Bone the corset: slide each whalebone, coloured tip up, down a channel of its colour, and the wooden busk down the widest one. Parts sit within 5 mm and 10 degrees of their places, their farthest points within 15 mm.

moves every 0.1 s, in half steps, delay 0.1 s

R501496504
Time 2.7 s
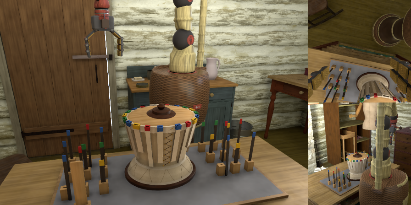C518 R444525501500600500588500547132e517405557

B499497500
B498490500
B496481500
R494500501 B493472500
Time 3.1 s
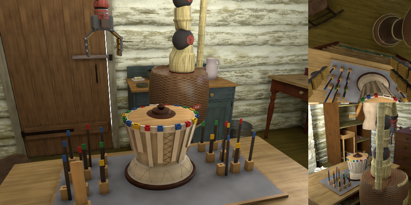C518 R442524501499600500588501547132e515405556

B491464500
B491460500
B491459500
B491460500
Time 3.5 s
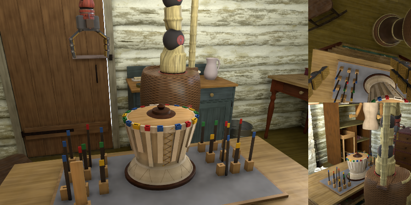C518 R426525497500600500588500547132e501405552

B492464501
B493471501
B495481500
B498491500
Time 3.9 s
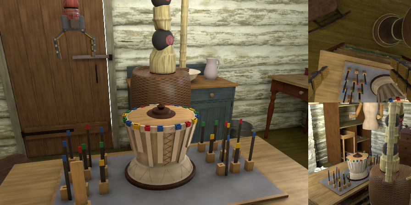C518 R412525492500600500588500547132e487405549

hold
hold
hold
hold
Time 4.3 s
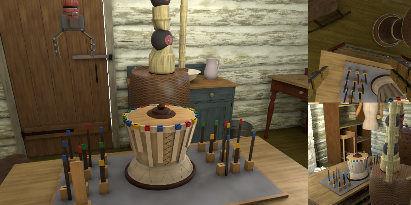C518 R413524493500600500588500547132e486405549

hold
hold
hold
hold
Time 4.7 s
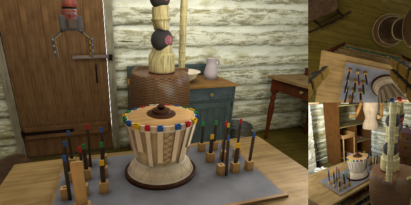C518 R411525492500600500588500547132e484405548

hold
hold
R503504496500494500460
R506512487500488500460
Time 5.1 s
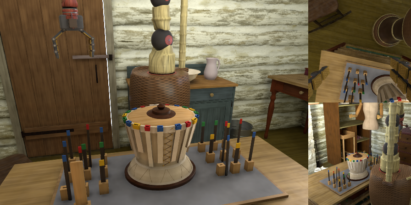C518 R412525492500600500588500547132e485405548

R515524472500478500460
R521532461500470500500
R526540454498464500500
R527542450498462500460
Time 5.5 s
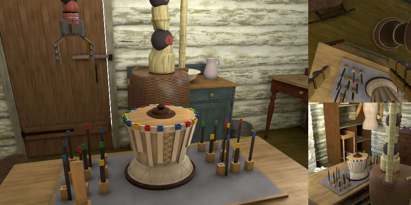C518 R415531485500600501579499562125e483407544

R527544450498460500460
R527544452498460500460
R527542452498460500460
R527542452498460500460
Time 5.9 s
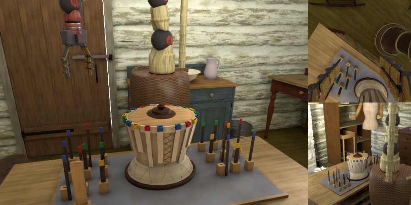C518 R420541474500600501558499582090e480411536

R527542450498460500460
R529544450498460500460
R527542452498462500460
R527542452498462500464
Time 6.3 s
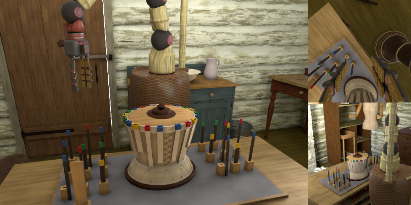C518 R426551462500600501528499596049e477417525

R527542452498460500500
R527542450498460500500
R527542450498460500500
R527542452498462500500
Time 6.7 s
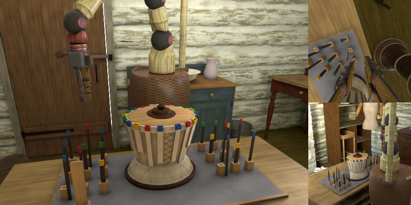C518 R431560452500600501503499600022e476421518

R524540457498466500500
R518536465498470500500
R512534480498480502500
R507530493
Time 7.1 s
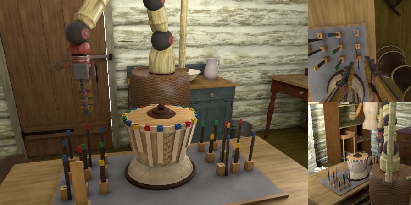C518 R435569443500600501480499598022e476428509

R504516501498498500500
hold
hold
hold
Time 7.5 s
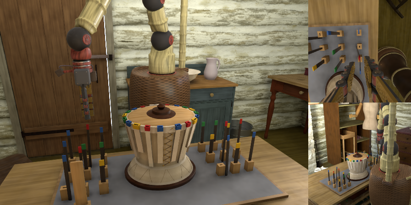C518 R436572442500600500478500597022e475430507

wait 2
R501496504
R501494506
hold
R501494504
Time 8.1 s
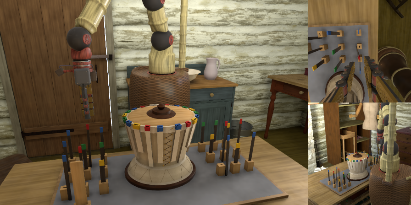C518 R436572442500600500478500597022e475430507

hold
hold
R502500502498504500500
R501504504496508499494
R501510506492514499500
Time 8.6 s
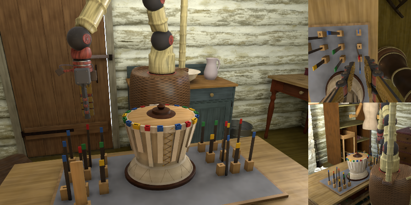C518 R436572442500600499479501598022e475430507

R499514506488518500500
R499518504488518500500
R502520502492514499500
R500526500496508499500
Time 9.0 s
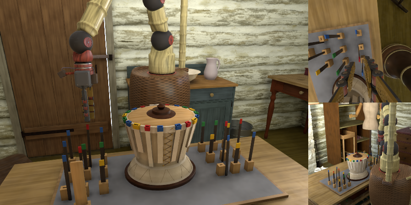C518 R436576443500600493490507599019e474430508

R500530500498502500484
R502522502
R502508502
hold
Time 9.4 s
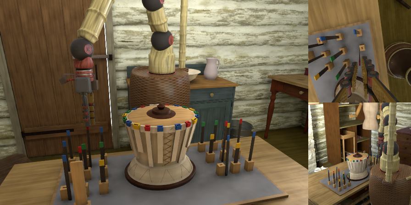C518 R436582442501600491493509599002e472434506

hold
hold
hold
R500494502
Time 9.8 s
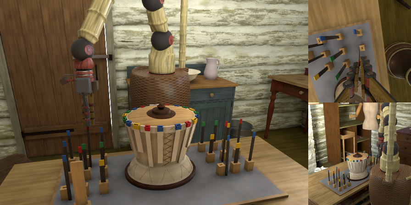C518 R436582442501600491493509599001e472434506

R502490502
R501476504
R501460508
R501446508
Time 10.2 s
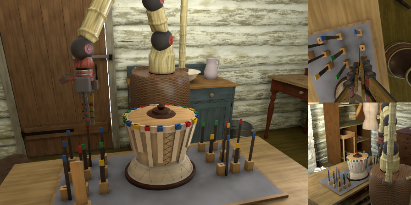C518 R436580442501600491493509599001e473433507

R501436508
R503418509500498500500
R504402511500496498500
R510390512500490498500
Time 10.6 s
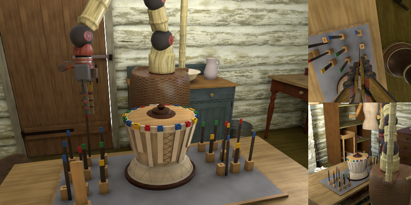C518 R436565444500600490492510599001e478423516

R514386511498484498500
R520384512498482498500
R530388515499482496500
R544394518499480496500
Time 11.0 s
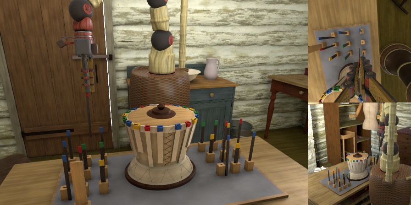C518 R438545445502599489483511598001e484415524

R557400520499480496500
R571410523498480498500
R581416526498480498500
R588424530499480496500
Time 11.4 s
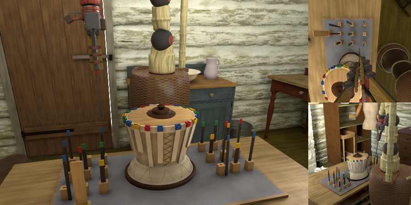C518 R449525449505599488470513595001e493407537

R590430530499480496500
R596450531499480496500
R602468532497480495500
R598488530497482495500
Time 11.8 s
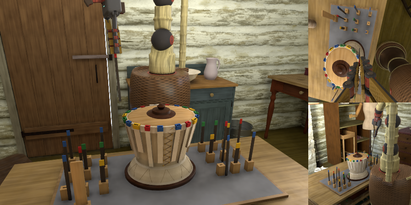C518 R468511455508599488458514589001e504402550

R587500525499486496500
R558514516498490498500
R530522505
R508518501
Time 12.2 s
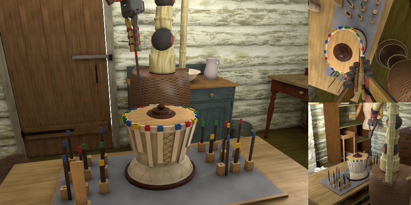C518 R485511459510599487449517584001e509400558

R500506500500500498500
hold
R501496504
hold
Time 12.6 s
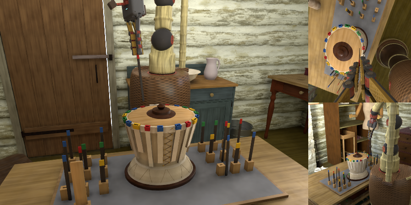C518 R486514459512598487449517584001e509400557

hold
hold
R501498504
hold
hold
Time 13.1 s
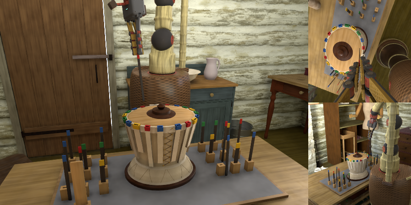C518 R486514459512598487449517584001e509400557

hold
R501498504
R499500506
R498504510
R496506510
R496506510
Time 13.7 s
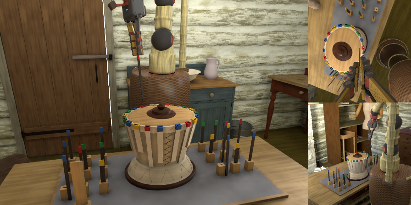C518 R486515460512598487449517584001e509401557

R496506510
R496506511
R496506511
R496506510
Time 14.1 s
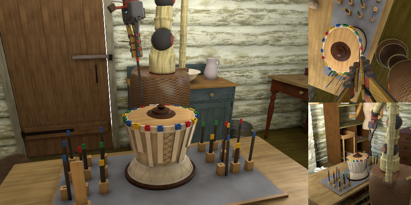C518 R485516461512598487448517584001e509401557

R496506510
R496506510
R499506508
R499506506
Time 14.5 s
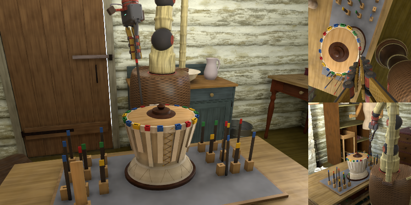C518 R484518463512598487449517584001e508401558

R501508504
R501508504
R502508502
R502508502500500498500
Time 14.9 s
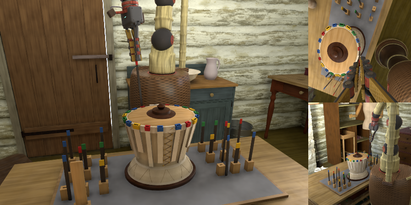C518 R484521463512598487449517584001e508401557

R502508502
R504506503
R504504503
hold
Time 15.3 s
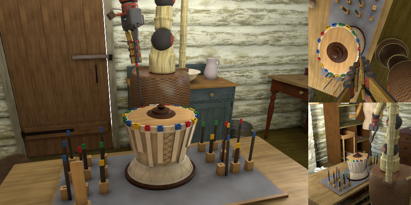C518 R484522463512598487449517584001e508401556

hold
R502512502
R504528501
R507550497
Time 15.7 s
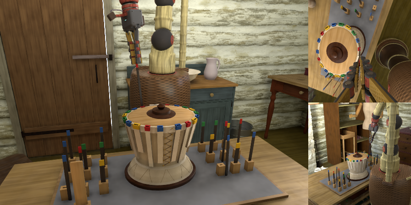C518 R484524462512598487449517584001e507402555

R509564494
R511576494
R511580494
R509580495
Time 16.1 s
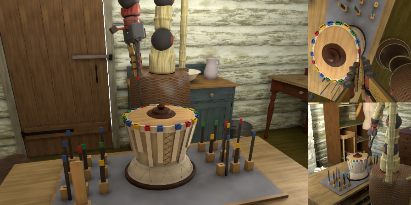C518 R486537460512598487449517584001e505404548

R509578495
R511578496500500500500
R511576496
R509566495
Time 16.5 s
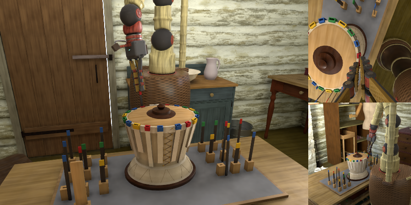C518 R488552459512598488448517584001e502409537

R509550497
R506532501
R504518503
R503510505
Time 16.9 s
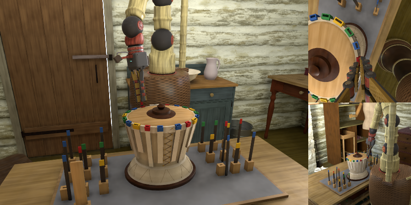C518 R489561457512598487448517584001e501413530

R501508504
R502506502
R502506502
hold
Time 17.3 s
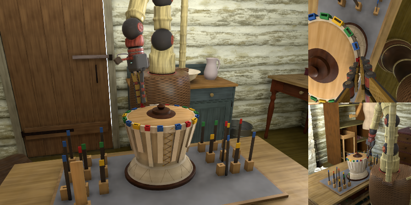C518 R489563457512598487448517584001e500414529

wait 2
R504506503
R504508503
R502496502
R501498504
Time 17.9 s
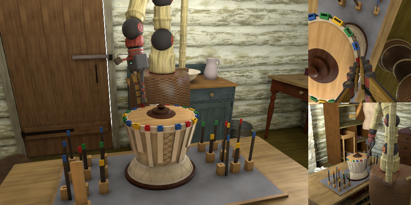C518 R489563457512598487448517584001e500414528

hold
hold
hold
hold
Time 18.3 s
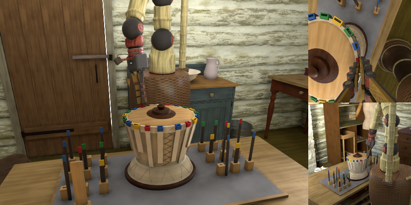C518 R489563457512598487448517584001e500414529

R501498504500500500511
R501496504
hold
hold
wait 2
